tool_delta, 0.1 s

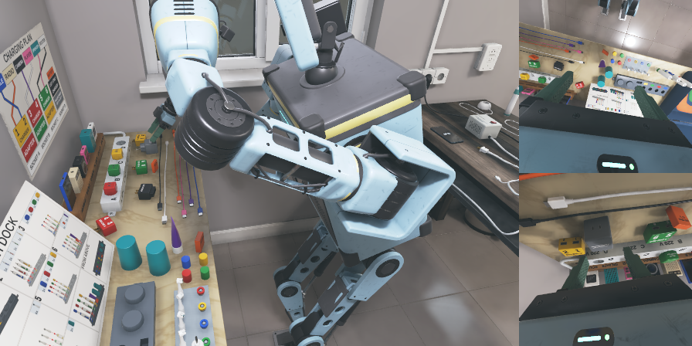R -420 698 1244, -62 76 -20, 33 3 -94, 64. L -140 315 722, 0 100 0, 23 0 -97, 110. Base. Camera 1580, 1 58 82, 100 -2 0

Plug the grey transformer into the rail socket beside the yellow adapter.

R504491497500501506500 L500500500 B500500500
